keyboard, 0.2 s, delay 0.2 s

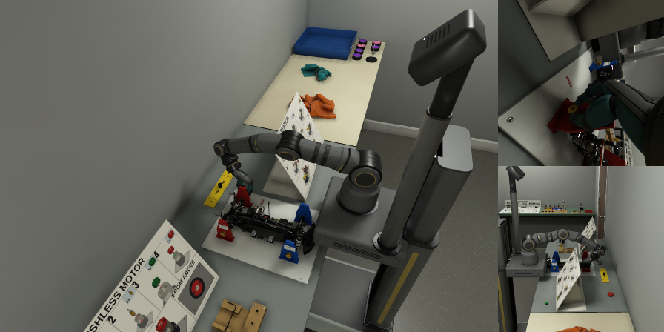R -82 1014 909, -16 90 -40, 92 0 -39, 4, tips 13 28 104, 20 52 105, 6 36 55. Base. Camera 1066, -4 68 73, 100 6 0

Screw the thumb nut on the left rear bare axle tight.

> f1 x4
